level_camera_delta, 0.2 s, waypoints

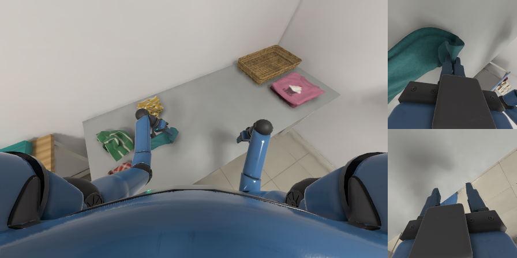R 302 707 327, 0 98 18, 100 0 0, 60. L -155 762 406, 57 82 -7, 81 -58 -12, 8. Base. Head 0 60. Camera 1626, 0 87 50, 100 0 0

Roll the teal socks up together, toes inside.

L487508500498493487496 B500500500
